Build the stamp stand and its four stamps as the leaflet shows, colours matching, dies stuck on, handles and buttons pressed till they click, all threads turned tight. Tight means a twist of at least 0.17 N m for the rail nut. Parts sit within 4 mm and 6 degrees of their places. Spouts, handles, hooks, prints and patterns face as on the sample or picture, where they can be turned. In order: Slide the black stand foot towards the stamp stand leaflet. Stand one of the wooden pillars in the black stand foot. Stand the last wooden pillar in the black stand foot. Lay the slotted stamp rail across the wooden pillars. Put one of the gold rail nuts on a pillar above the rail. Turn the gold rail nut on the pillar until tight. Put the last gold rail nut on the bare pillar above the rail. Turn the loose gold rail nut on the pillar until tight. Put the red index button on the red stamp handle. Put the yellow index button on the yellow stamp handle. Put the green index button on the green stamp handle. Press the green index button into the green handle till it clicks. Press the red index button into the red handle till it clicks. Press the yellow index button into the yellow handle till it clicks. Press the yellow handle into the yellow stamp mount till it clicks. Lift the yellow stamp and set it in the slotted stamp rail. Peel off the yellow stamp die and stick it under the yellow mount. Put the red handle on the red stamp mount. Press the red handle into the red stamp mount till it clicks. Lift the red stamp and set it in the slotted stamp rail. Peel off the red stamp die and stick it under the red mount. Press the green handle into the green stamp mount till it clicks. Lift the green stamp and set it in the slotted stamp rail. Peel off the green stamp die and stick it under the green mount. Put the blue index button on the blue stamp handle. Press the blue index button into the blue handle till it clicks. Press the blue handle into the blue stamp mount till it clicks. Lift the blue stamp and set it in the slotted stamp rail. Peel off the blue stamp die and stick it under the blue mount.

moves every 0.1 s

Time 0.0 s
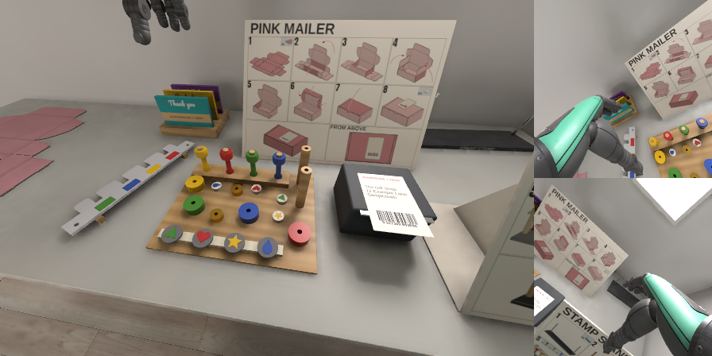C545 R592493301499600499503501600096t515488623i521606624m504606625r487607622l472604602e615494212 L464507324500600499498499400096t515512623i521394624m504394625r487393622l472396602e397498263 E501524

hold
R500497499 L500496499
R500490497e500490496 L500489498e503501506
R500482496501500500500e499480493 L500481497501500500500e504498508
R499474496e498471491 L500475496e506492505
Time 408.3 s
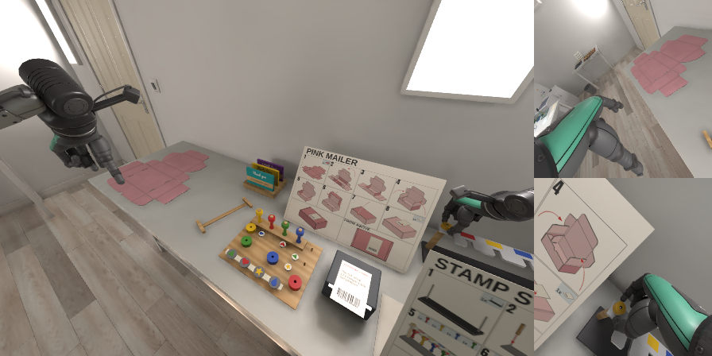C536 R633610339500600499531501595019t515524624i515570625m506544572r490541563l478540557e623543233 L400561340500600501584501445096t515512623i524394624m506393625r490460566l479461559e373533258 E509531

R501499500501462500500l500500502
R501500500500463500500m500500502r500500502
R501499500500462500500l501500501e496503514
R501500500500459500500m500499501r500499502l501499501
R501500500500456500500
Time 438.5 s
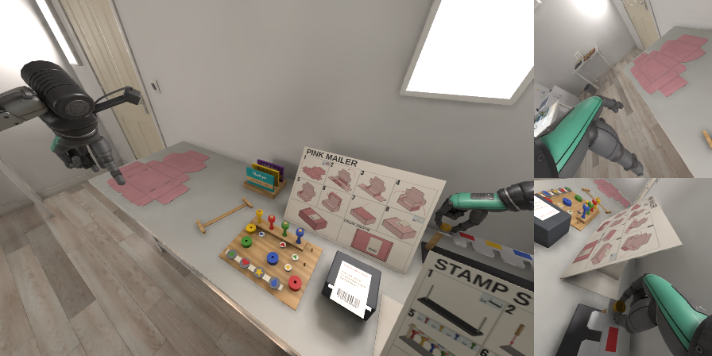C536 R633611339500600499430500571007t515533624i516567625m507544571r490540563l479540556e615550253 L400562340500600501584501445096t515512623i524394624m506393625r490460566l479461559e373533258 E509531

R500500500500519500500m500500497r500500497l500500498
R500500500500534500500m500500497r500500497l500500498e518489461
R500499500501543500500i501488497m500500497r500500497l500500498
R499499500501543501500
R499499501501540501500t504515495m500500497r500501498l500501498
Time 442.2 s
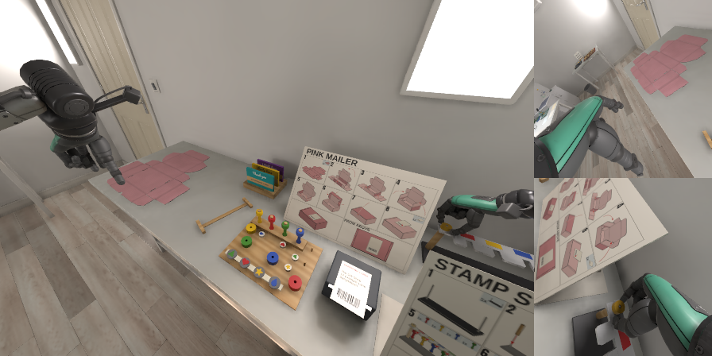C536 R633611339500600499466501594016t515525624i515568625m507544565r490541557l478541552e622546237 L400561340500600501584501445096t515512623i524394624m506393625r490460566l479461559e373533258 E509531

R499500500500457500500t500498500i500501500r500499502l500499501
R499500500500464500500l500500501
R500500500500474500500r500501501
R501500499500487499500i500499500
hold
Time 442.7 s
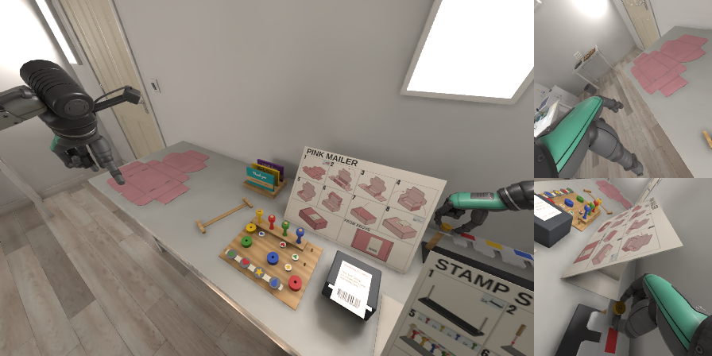C536 R633611339500600500427500569017t515524624i515568625m507544566r490542559l478540553e615550253 L400562340500600501584501445096t515512623i524394624m506393625r490460566l479461559e373533258 E509532

R501501499
Rt500505500i500502501m500499508r500498507l501499507
R500500500500500500500
Rt500505500
Rt500505500l500500501
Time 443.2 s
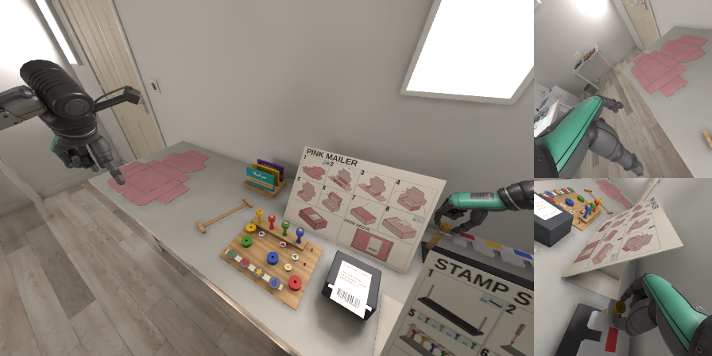C536 R633611339500600499427500569014t515528624i515571626m507543574r490540566l479539560e615550253 L400562340500600501584501445096t515512623i524394624m506393625r490460566l479461559e373533258 E509531

Rt500504500
Rt500504500
Rt500505500
R500501500t500505500
Rt500503499i500496499
Rt501508497i501490498m500501498r500501498l500500498
Rt502513495i502486496m500500497r500500497
Rt502515495i502485496m500500497r500500497l501500497
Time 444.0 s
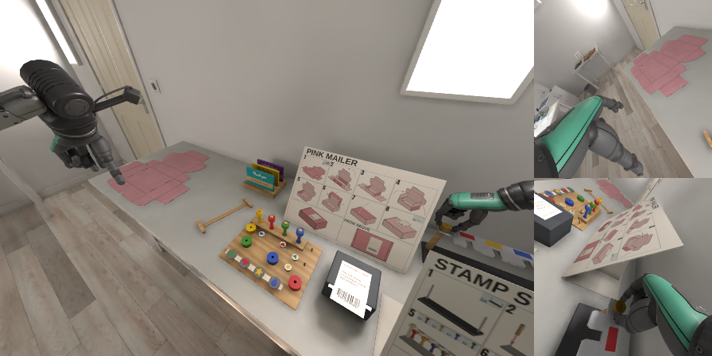C536 R633611339500600499427501569007t515533624i515567625m507543572r490540563l479539558e615550253 L400561340500600501584501445096t515512623i524394624m506393625r490460566l479461559e373533258 E509531

R500500500500503500500m500500497r500500497e503496496
R500500500500509500500m500500497r500500497l501501498
R500500500500519501500m500500497r500500497l500500498
R500500500501534501500m500500497r500500497l500500498
R500499500501544500500
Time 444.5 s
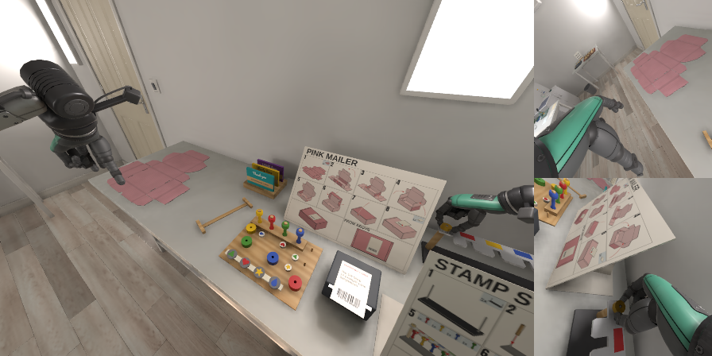C536 R633611339500600499457501590007t514533624i516566625m507543567r490540559l479540554e619548244 L400562340500600501584501445096t515512623i524394624m506393625r490460566l479461559e373533258 E509532

R499499500501543500500i501488497m500500497r500501498l500501498
R499499501501540501500
R499499501501538501500
R499500501501538501500m500501498r499501499l500501498
R499500501500538501500e500496501
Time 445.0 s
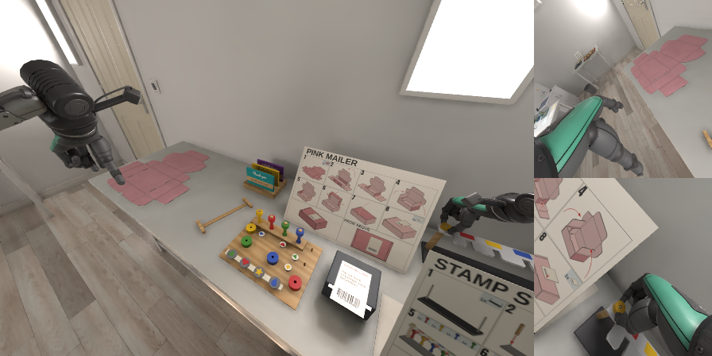C536 R633611339500600500526500597007t513533624i515566625m507544563r490541557l478541552e623544233 L400561340500600501584501445096t515512623i524394624m506393625r490460566l479461559e373533258 E509531

R500500501500542501500
R501500502500546500500t505515495r500501499
R501500502500542500500
R501500502500533500500e494501521
R502500501499520500500
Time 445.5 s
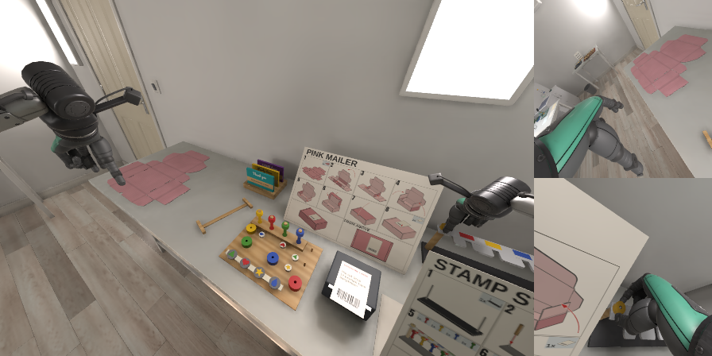C536 R633611339499600501580500560008t512532624i515565625m507544563r490542556l478541551e622545239 L400562340500600501584501445096t515512623i524394624m506393625r490460566l479461559e373534258 E509531

hold
R502500501
hold
Rt505514496i501492498r500501499
Rt502506499i500497499
Rt500499500i500501500r500499500
Rt500499500i500501500r500499500
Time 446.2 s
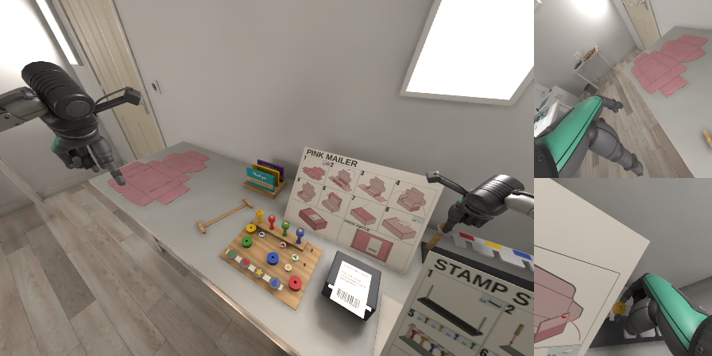C536 R633611339500600500582500557010t512530624i515566625m507544563r490542556l478541551e621545241 L400562340500600501584501445096t515512623i524394624m506393625r490460566l479461559e373534258 E509531

Rt500499500i500502500
Rt500499500i500503500
Rt501496499i500505500m500500501r500500501
R500500500t502493499m500499505r500500503l501498503
Rt502494500m500498507r500499503l500498505
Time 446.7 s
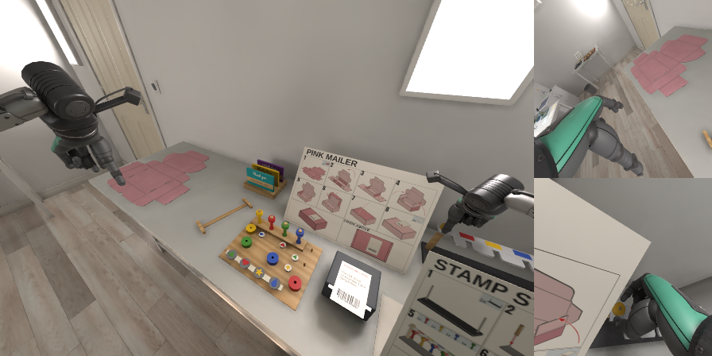C536 R633611339500600500582500557018t514524624i515571625m507544566r490542558l479540553e621545241 L400562340500600501584501445096t515512623i524394624m506393625r490460566l479461559e373534258 E509531

Rt502497501m500499507r500499506l500499504
Ri500500501m499500506
R500497500l501500502
R500493500r500500502
R500491500m500501501r500500502l500500502
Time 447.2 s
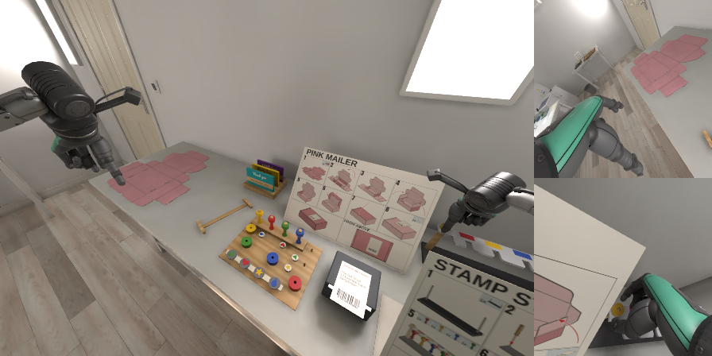C536 R633610339500600500582500557020t515522625i515571626m506543573r490541564l479539557e621544241 L400562340500600501584501445096t515512623i524394624m506393625r490460566l479461559e373533258 E509531

R500492499r500500502l500500502
R500495499500495500500r500500502
R500497500500489500500m500500501l500500501
R500499500500476500500l500500501
R500500499500464500500
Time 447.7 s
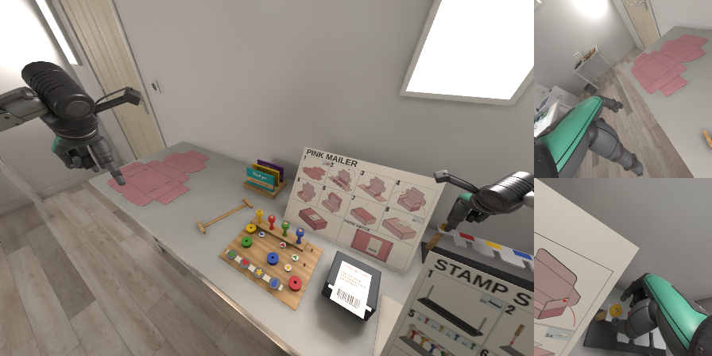C536 R633608339499600499566501575020t515522625i515571626m506543574r490541566l478539559e622544237 L400562340500600501584501445096t515512623i524394624m506393625r490460566l479461559e373533258 E509531

R501500499501458500500
R501499499501458500500
R501499500501463499500
R501499501501471499500
R501499501501482500500
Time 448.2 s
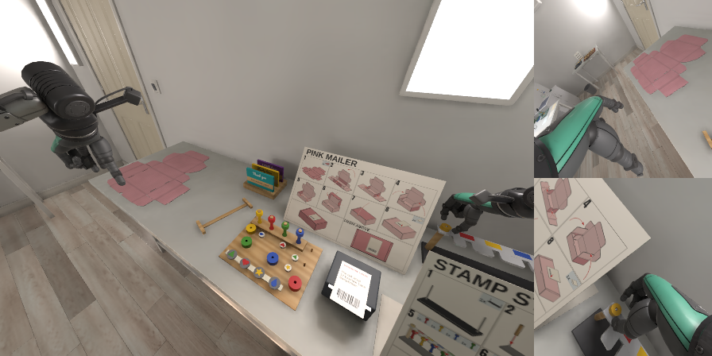C536 R633608339500600500508500600020t515522625i515571626m506543574r490541566l478539559e623544233 L400562340500600501584501445096t515512623i524394624m506393625r490460566l479461559e373533258 E509531

hold
R500500499500498500500
hold
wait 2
Rt500499500i500502500m500500501
R500499500t500491501i501511501m499502513
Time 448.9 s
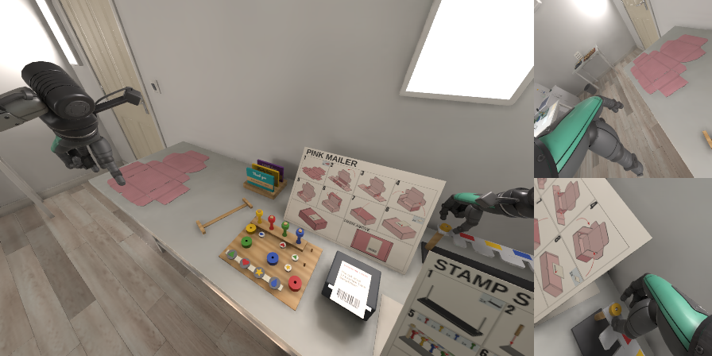C536 R633608339500600500504500600022t515521625i515573626m506543575r490541566l478539559e623544233 L400562340500600501584501445096t515512623i524394624m506393625r490460566l479461559e373533258 E509531

Rt500479501i502521501m499513534
Rt500471499i505526499m499542546
R500500500t500475497i504522497m500554534
Rm501546515
Ri504506499m501526502
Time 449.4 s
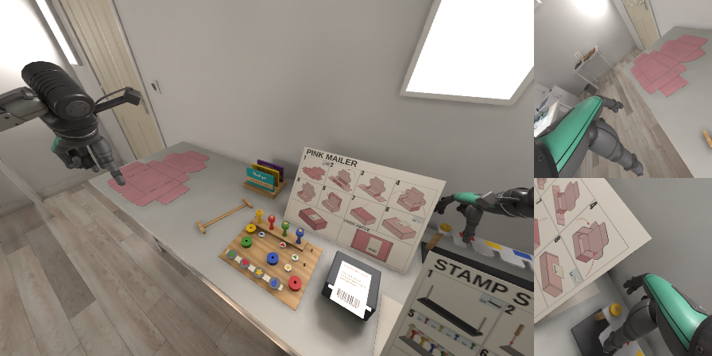C536 R633608339500600500504500600096t515489623i520605624m506600626r490541566l478539559e623544233 L400562340500600501584501445096t515512623i524394624m506393625r490460566l479461559e373533258 E509531

hold
Rt501500500i503499501m501501499
Rt500506501i501490501m500493499
Rt500511501i500488501m500488500
Rt500515501i500489500m500487500
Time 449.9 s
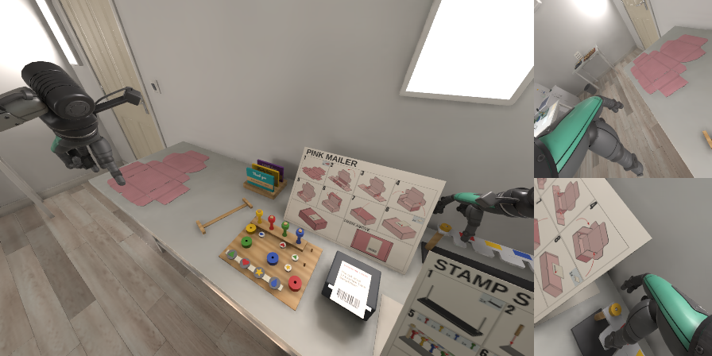C536 R633608339500600500504500600084t515496624i524595625m506596625r490541566l478539559e623544233 L400562340500600501584501445096t515512623i524394624m506393625r490460566l479461559e373533258 E509531

Rt500513500i500489499m500487500
Rt500512500i500488500m500488500
Rt500513500i500487500m500488500
Rt500513500i500487500m500488500
Rt500511500i500490500m500490500
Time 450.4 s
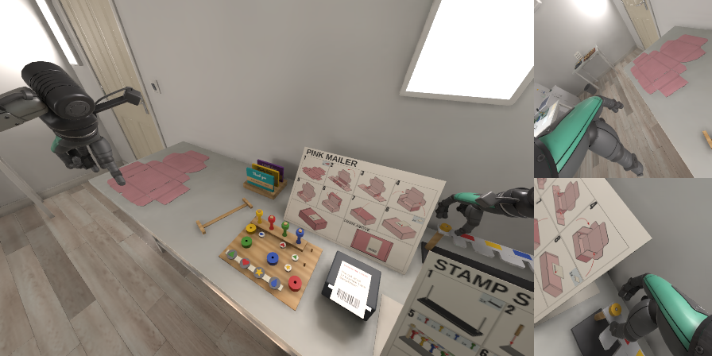C536 R633608339500600500504500600044t515517624i524575625m506576625r490541566l478539559e623544233 L400562340500600501584501445096t515512623i524394624m506393625r490460566l479461559e373533258 E509531

Rt500502500i500495500m500495500
Rt500502500i500498500m500497500
Rt500499500m500499500
Rt500505499i500497499m500497499r500500499l501500499
Rt500502500i500499500m500499500r500499500l501500500
Rt500504500i500499500m500499500
Rt500509499i500496500m500496500r500500498l500500498
Rt499500500i500501500m500501500r500501500l500500501
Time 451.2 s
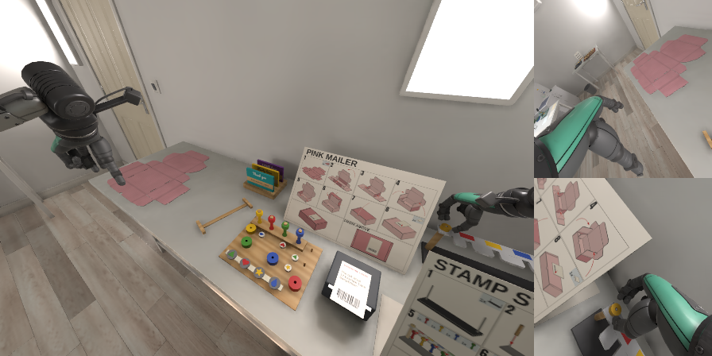C536 R633608339500600500504500600027t515526624i524568625m506569625r490540565l479539558e623544233 L400562340500600501584501445096t515512623i524394624m506393625r490460566l479461559e373533258 E509531

Rt500497500r500500501l500500501
hold
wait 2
R500500500
R500503500
R499507499
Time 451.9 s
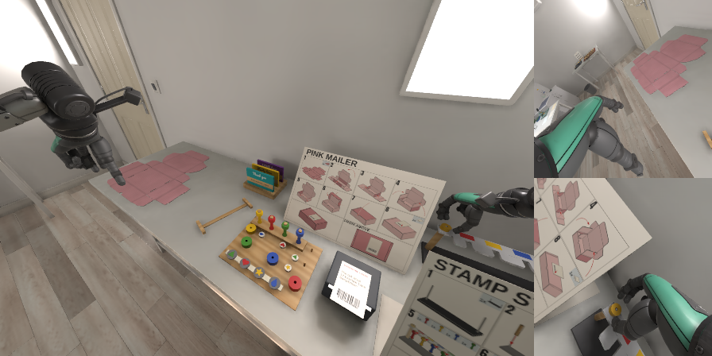C536 R633608339500600500504500600035t515522624i524572625m506572625r490540566l479539560e623544233 L400562340500600501584501445096t515512623i524394624m506393625r490460566l479461559e373533258 E509531

R499508499
R500507500
R500504500
hold
hold
R500500500t500502500i500498500m500498500
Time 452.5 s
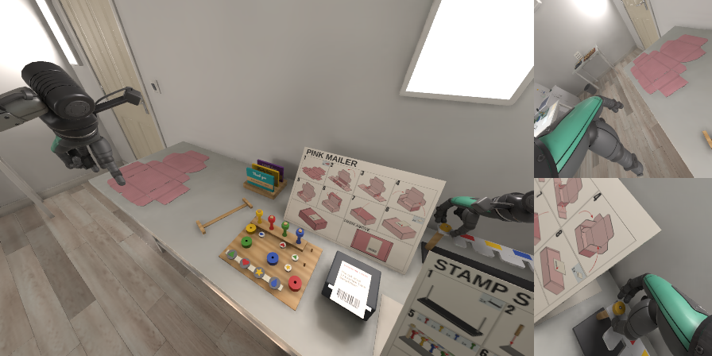C536 R633611339500600500504500600035t515522624i524572625m506572625r490540566l479539560e623545233 L400562340500600501584501445096t515512623i524394624m506393625r490460566l479461559e373533258 E509531

Rt500504500i500496500m500496500
Rm500496500
Rt500504500i500496500m500496500
Rt500503500i500496500m500496500
Rt500503500i500496500m500496500
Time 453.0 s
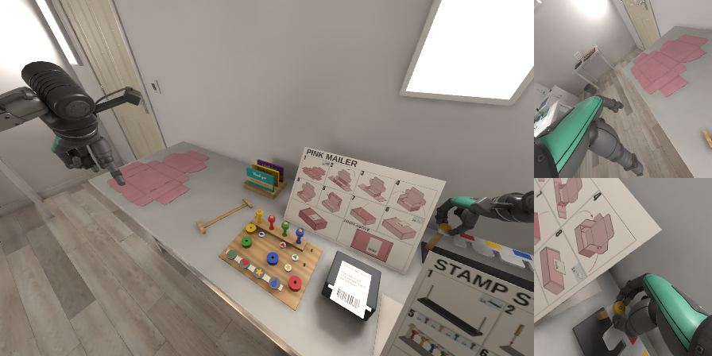C536 R633611339500600500504500600023t515527624i524565625m506565625r490540566l479539560e623545233 L400562340500600501584501445096t515512623i524394624m506393625r490460566l479461559e373533258 E509531

Rt500503500i500496500m500496500
Rt500503500i500496500m500496500
Rt500503500i500501500m500501500
Rt500505499i499497499m500498499r500500499
Rt501517494i498491497m500491496r500500498l500500498
Rt503529488i498484494m499485493r500500497
Rt503531486i498483493m499484492r500500497l501500497
Ri497483494m500484493r500500497
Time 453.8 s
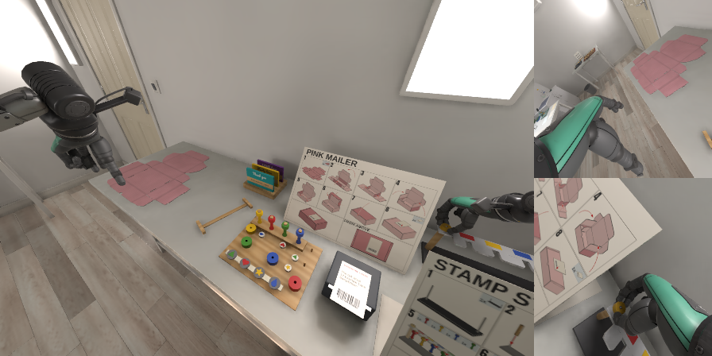C536 R633612339500600500504500600015t516532623i524562625m505562624r490540564l479539557e623545233 L400562340500600501584501445096t515512623i524394624m506393625r490460566l479461559e373534258 E509531

Rr500500497l501500498
Rr500500497l500500498
Ri497483494r500500497l500500498
hold
Rr500501497l500501498
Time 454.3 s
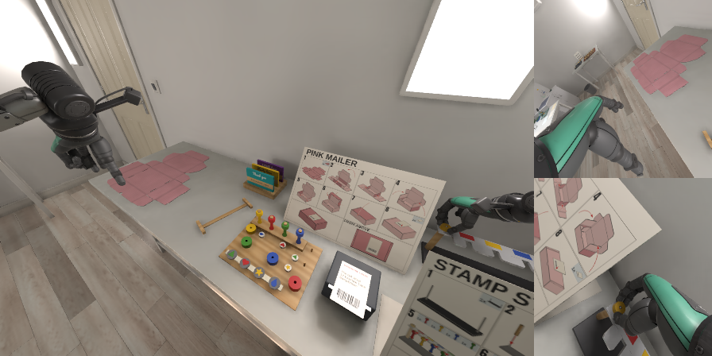C536 R633611339500600500504500600015t516532623i524562625m507562625r491540559l479540554e623545233 L400562340500600501584501445096t515512623i524394624m506393625r490460566l479461559e373533258 E509531

hold
R500499500
Rr499501499l500501498
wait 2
R499499501500507500500r500502499
R499499500500514501500
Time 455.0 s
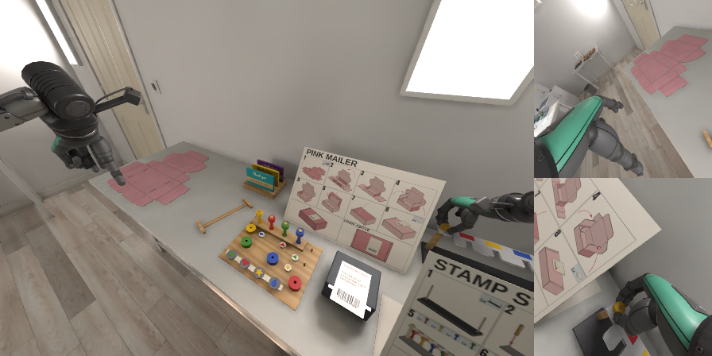C536 R633611339500600500508500600015t515532624i524562625m507562625r490542556l478541551e623545233 L400562340500600501584501445096t515512623i524394624m506393625r490460566l479461559e373533258 E509531

R499499500500517501500
R500499500500518500500e501495501
R500499500499518500500t506531486
R500499500499518500500
R499499500500518500500
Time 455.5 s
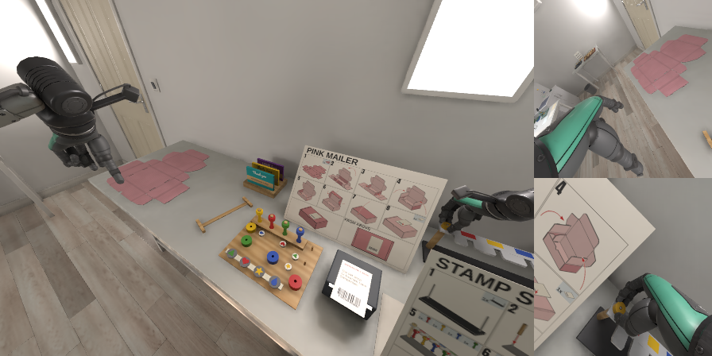C536 R633610339500600500539500592015t514532623i524561625m507562625r490543556l478541551e623542233 L400561340500600501584501445096t515512623i524394624m506393625r490460566l479461559e373533258 E509531

R499499500501518500500
R499499501500518501500
R500499501500518501500
R499499501500518500500
R499499501500518500500t507531486
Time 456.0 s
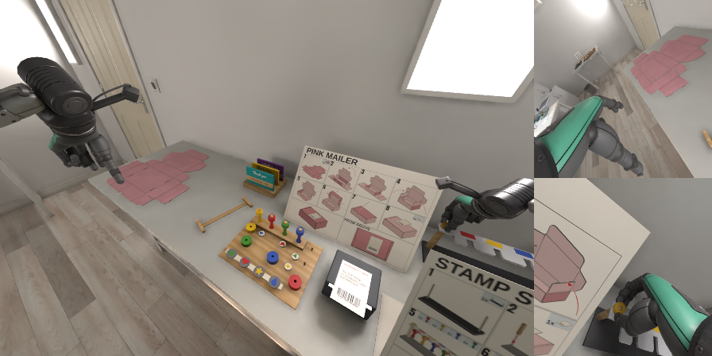C536 R633610339500600501567500575015t514532623i524561625m507562625r490543556l478541551e622543236 L400561340500600501584501445096t515512623i524394624m506393625r490460566l479461559e373533258 E509531

R500499501499517501500
R500499501500516501500
R499499501500511500500
hold
hold
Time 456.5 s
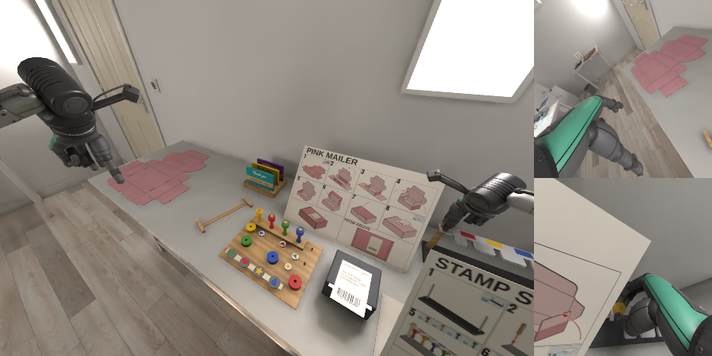C536 R633610339500600501582500558015t514532624i524561625m507562625r490543556l478541551e621544240 L400561340500600501584501445096t515512623i524394624m506393625r490460566l479461559e373533258 E509531

Rt505524491i498488496m498487495
Rt502509498i499496499m499496499
Rt500499500i500501500m501500500
Rt500499500i500501500m501502500
Rt500499500i500502500m501502500
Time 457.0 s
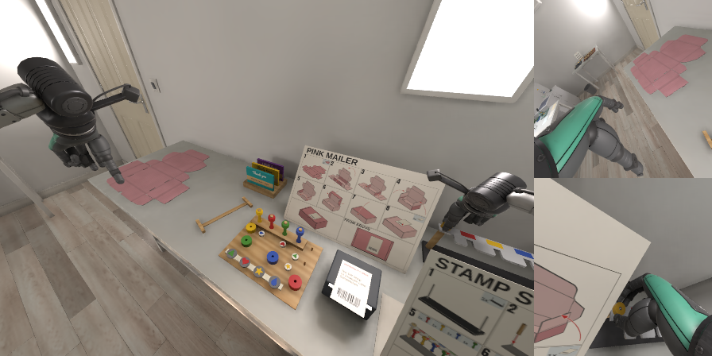C536 R633610339500600500582500558019t514529624i524563625m507564626r490543556l478541551e621544240 L400561340500600501584501445096t515512623i524394624m506393625r490460566l479461559e373533258 E509531

Rt500499500i500502500m500502500
Rt501495500i500506500m500505500r500499501l500499501
Rt501492500i500507500m500508499r500497503l501498503
Rt501494500m499506499r500498506l500498505
Rt500498500m499502500r500499504
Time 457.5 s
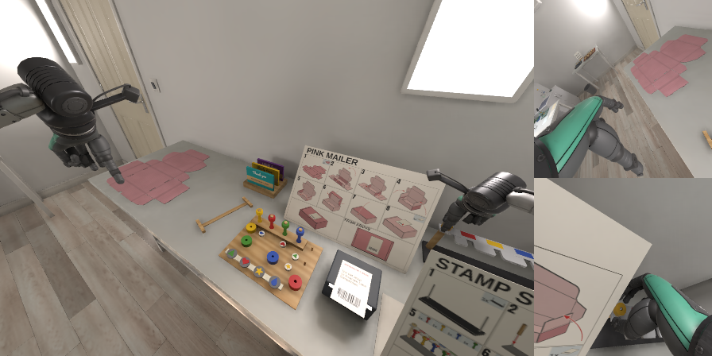C536 R632610339500600500581500558034t515522624i524570625m507572625r490540559l479539554e621544240 L400561340500600501584501445096t515512623i524394624m506393625r490460566l479461559e373533258 E509531

R501500499500499500500r500500503
R500500499500494500500i499501500r500500502l500501503
R500500500500487500500r500500502
R500500500500474500500r500500502l501500502
R500500499500463500500r500500502l501500501
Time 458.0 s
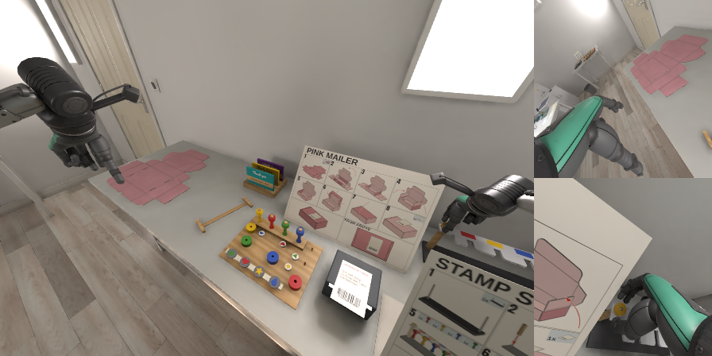C536 R632610339500600500568500573034t515522624i523572625m506571625r490540564l478540558e622543237 L400561340500600501584501445096t515512623i524394624m506393625r490460566l479461559e373533258 E509531

R500499499500459500500r500500502
R501499499500459500500r500500502l500500501
R501499500501465500500e501497497
R501499501501473500500
R501498501501484500500
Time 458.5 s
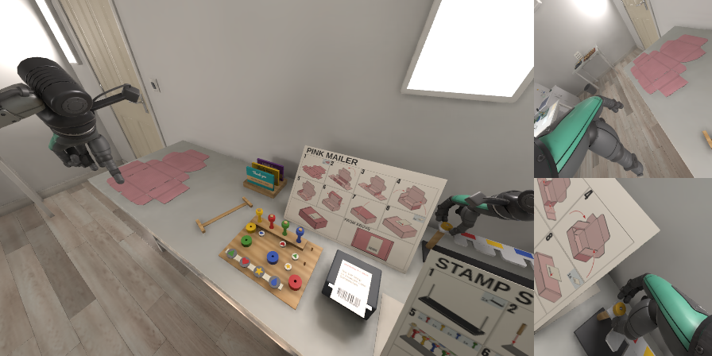C536 R633610339500600499510501600034t515522624i523572625m506571625r490540566l479539559e623543233 L400561340500600501584501445096t515512623i524394624m506393625r490460566l479461559e373533258 E509531

hold
hold
hold
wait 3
R500501499
hold
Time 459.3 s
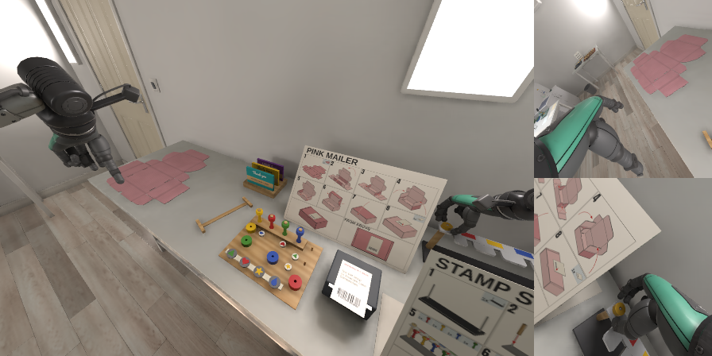C536 R633610339499600500504500600034t515522624i523572625m506571625r490540566l479539559e623543233 L400561340500600501584501445096t515512623i524394624m506393625r490460566l479461559e373533258 E509531

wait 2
R500500499
R501500498t500502500i500498500m500497500
Rt500504500i500495500m500495500
Rt500504500m500495500
Rt500504500i500495500m500495500
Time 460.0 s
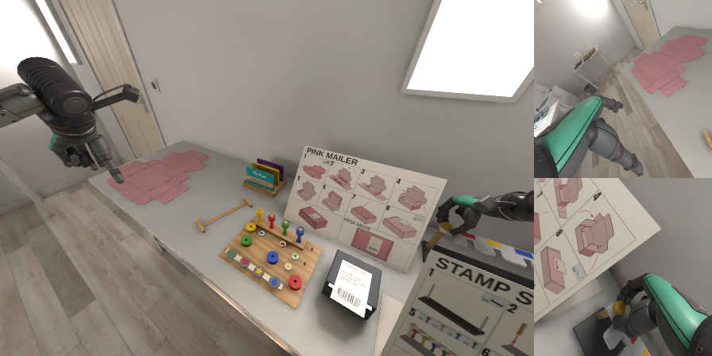C536 R633610338499600500504500600026t515526624i523567625m506566625r490540566l479539559e623543233 L400561340500600501584501445096t515512623i524394624m506393625r490460566l479461559e373533258 E509531

Rt500504500i500495500m500495500
Ri500495500m500495500
Rt500504500i500501500m500500499
Rt500504500m500501499
Rt500500499i500498499m500498499
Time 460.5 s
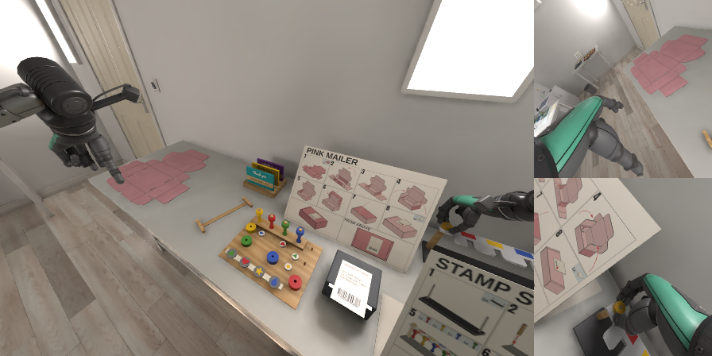C536 R633610338499600500504500600020t515530624i524566626m506565625r490540566l479539559e623543233 L400561340500600501584501445096t515512623i524394624m506393625r490460566l479461559e373533258 E509531

Rt501511496i499489497m500491497r500500498l500500499
Rt502523491i498483495m499484494r500500497l500500497
Rt504532486i497481493m499482492l501500497
Ri497483494r500500497
R500499499m500485493r500500497l501501498
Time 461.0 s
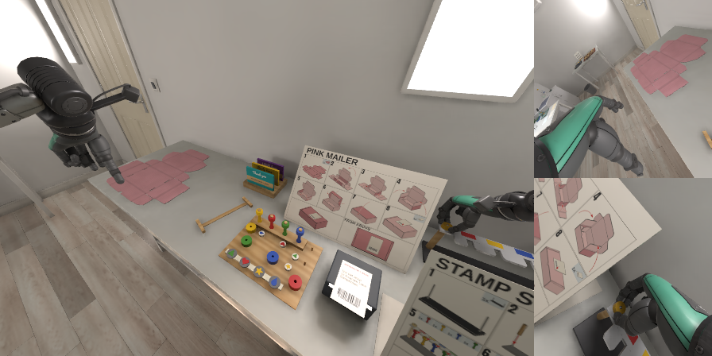C536 R633610339499600500504500600015t516532623i523563625m506562625r490540562l479540556e623543233 L400561340500600501584501445096t515512623i524394624m506393625r490460566l479461559e373533258 E509531

Rr500500497l500500498
Rr500500497l500500498
Rt503530487r500500497l500500498
hold
Rr500501498l500501498
hold
R500498499
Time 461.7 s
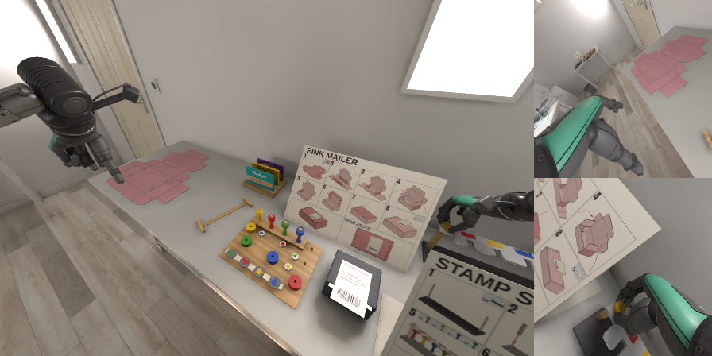C536 R633610338499600500504500600015t516533623i524563625m506562625r491541557l478541552e623543233 L400561340500600501584501445096t515512623i524394624m506393625r490460566l479461559e373533258 E509531

Rr499501499l500501499
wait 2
R499499499500507500500m499484492r500502499
R499499499500514500500
R500499499500517500500
R500499500500518500500
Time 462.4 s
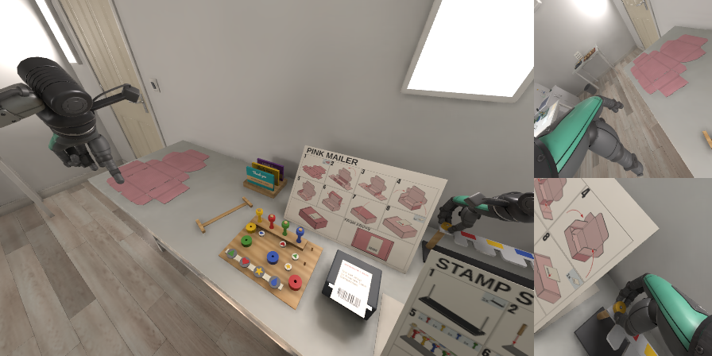C536 R633610338500600500520500598014t515533623i523563625m504562625r490543556l478542551e623542232 L400561340500600501584501445096t515512623i524394624m506393625r490460566l479461559e373533258 E509531

R499499500500518500500
R500499500499518500500
R500499500499518501500
R500498500500518501500
R500499500500518500500
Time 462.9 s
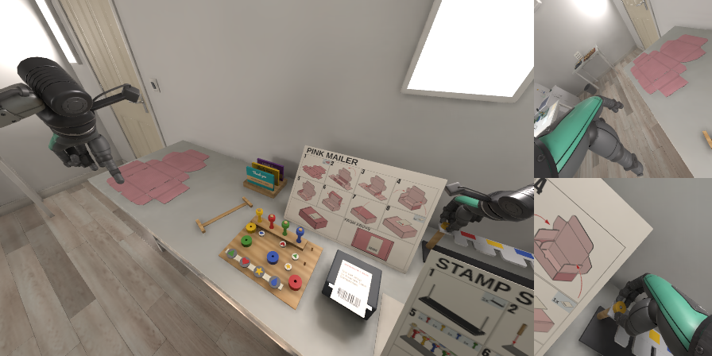C536 R633610338499600500550500586014t514533623i524563625m504561625r490543556l478542551e623543233 L400561340500600501584501445096t515512623i524394624m506393625r490460566l479461559e373533258 E509531

R500499500500518500500
R500499500500518500500
R500499500500518500500
R500499500500518500500
R500499500500517501500
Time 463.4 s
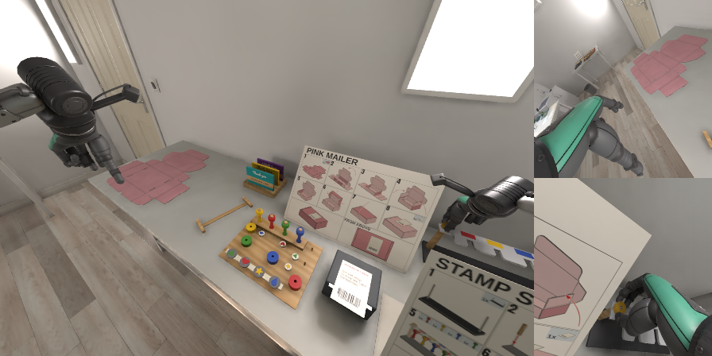C536 R632610339500600501575499566014t513533623i524562625m504561625r490543556l478542551e622544238 L400561340500600501584501445096t515512623i524394624m506393625r490460566l479461559e373533258 E509531

R501499500500511501500
R501499499499504500500
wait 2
Rt506523491i498487495m501488495
Rt502508498i499496499m501496499
Rt500499500i500501500m500501500
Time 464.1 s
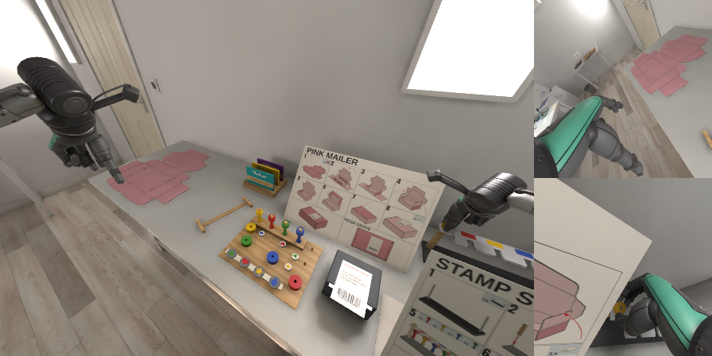C536 R633610339500600500581500558015t512532623i524562625m505562625r490543556l478542551e621544240 L400561340500600501584501445096t515512623i524394624m506393625r490460566l479461559e373533258 E509531

Ri499501500m499501500
Rt500499500i499502500m499502500
Rt500499500i499502500m500502500
Rt500494500i500505500m500506500r500499501l500499501
Rt502491500i500508499m501507500r500499502l500500503
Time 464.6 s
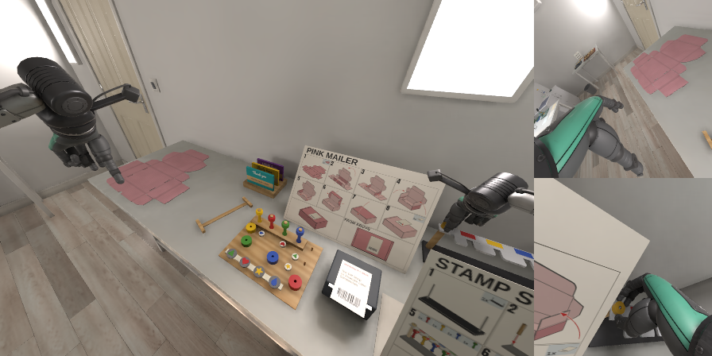C536 R633610338500600500581500558023t512528624i524567626m504566625r490543556l478542551e621544240 L400561340500600501584501445096t515512623i524394624m506393625r490460566l479461559e373533258 E509531

Rt502493501i500505500r500498506l501498505
Rm502503500r500499504l500499503
R499500500500499500500t501500500r500499507l501498504
R499500500500494500500e501496496
R500500500500487500500r500499503l501499503
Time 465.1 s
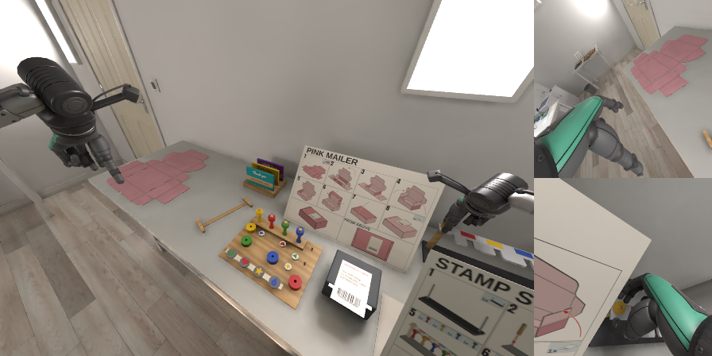C536 R632611339500600500579500561034t514522624i524572626m506571625r490540565l479539558e621544239 L400561340500600501584501445096t515512623i524394624m506393625r490460566l479461559e373533258 E509531

R500499500500474500500t501500500r500500501
R500500499500463500500r500500501
R500499499501458500500
R501499500501459500500
R501499500501466500500
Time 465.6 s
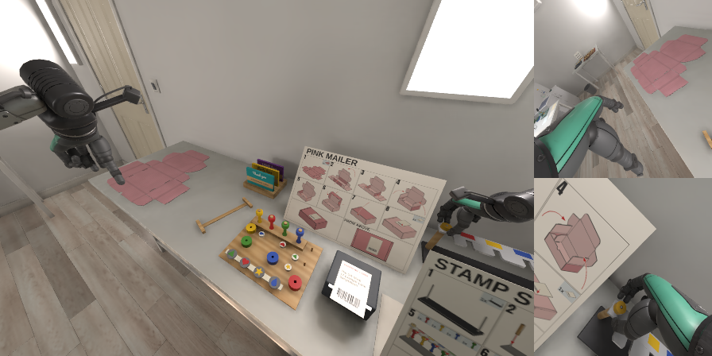C536 R632611339500600499530501596034t515522624i524572626m506571625r490540566l479539559e623543233 L400561340500600501584501445096t515512623i524394624m506393625r490460566l479461559e373533258 E509531

R501498501501474500500
R500499501501484500500
R500500500
hold
R500499499500500500500
